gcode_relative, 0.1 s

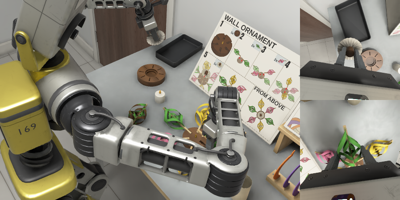R 438 -243 77, 3 0 -100, -99 -14 -3, 63. L 551 304 133, 37 6 -93, -29 -94 -18, 25. Base. Camera -127 -742 974, 38 61 -70, 85 -53 0

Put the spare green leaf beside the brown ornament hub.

T1 G91 G1 X0.3 Y-2.0 Z-2.8 A0.1 B0.3 C-0.4 S57.7
T2 G91 G1 X0.0 Y0.0 Z0.0 A0.0 B0.0 C0.0 S0.3
